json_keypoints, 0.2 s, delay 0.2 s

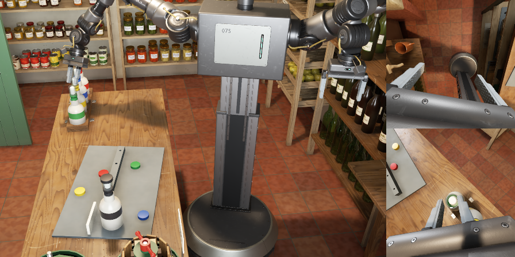R 19 -792 255, 48 -12 -87, -25 -97 0, 30. L 430 342 504, 0 0 -100, 0 -100 0, 110. Base. Camera 1719 36 1187, -82 -12 -55, -15 99 1
{"right": {"points": [-38.2, -777.0, 359.1, 25.4, -767.5, 254.8, 13.1, -815.6, 254.7]}, "left": {"points": [430.0, 342.2, 624.0, 430.1, 277.3, 504.0, 430.1, 407.3, 504.1]}, "base": [0.0, 0.0, 0.000]}

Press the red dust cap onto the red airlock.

{"right": {"points": [-54.5, -722.9, 370.4, 4.7, -701.9, 265.1, 1.4, -751.5, 265.1]}, "left": {"points": [429.8, 343.2, 623.8, 429.9, 278.2, 503.9, 429.9, 408.2, 503.8]}}
